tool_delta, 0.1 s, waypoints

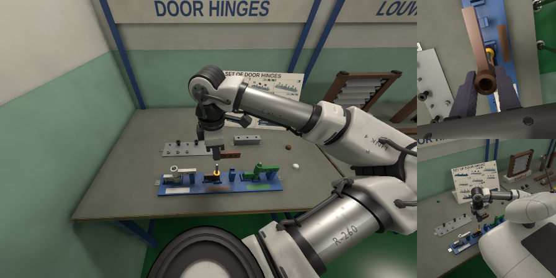R 25 344 293, 12 99 1, 4 1 -100, 24. Base. Camera 520, 0 69 72, 100 0 0

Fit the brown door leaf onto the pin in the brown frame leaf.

R499502533500500500493 B500500500
